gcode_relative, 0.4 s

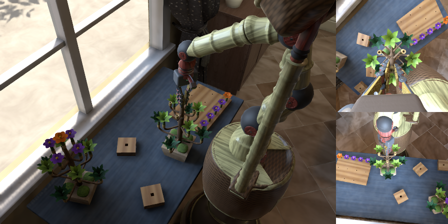R 369 12 403, 0 1 -100, -56 -83 -1, 12. Base. Camera -83 839 1390, 36 -56 -75, -82 -56 3

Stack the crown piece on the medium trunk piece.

G91 G1 X0.4 Y-0.2 Z-13.4 A0.0 B0.0 C0.0 S33.5
